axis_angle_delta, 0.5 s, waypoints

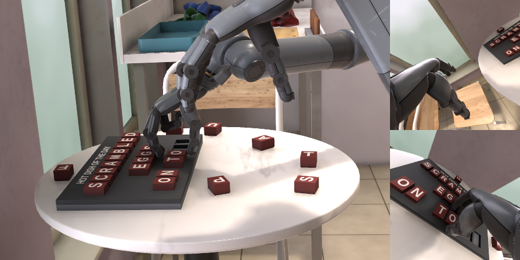R 527 -306 41, 1 -1 -100, 100 -9 1, 43, tips 17 16 124, 26 76 125, 6 77 125, -13 41 61. L 427 100 236, 0 0 -100, -100 0 0, 96, tips 17 13 122, 29 -106 123, 6 -107 125, -18 -107 121. Base. Camera 468 873 419, 2 -96 -28, -100 0 -6

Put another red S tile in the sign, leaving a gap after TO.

right position: 0.0 0.0 0.5; rotation: -0.47 0.34 -0.81 0.2; gripper: 4.3; thumb: 0.0 0.1 0.0; index: 0.0 0.0 0.0; middle: 0.0 0.0 0.0; ring: 0.0 -0.1 0.6
left position: 0.0 0.0 0.0
base: 0.0 0.0 0.0
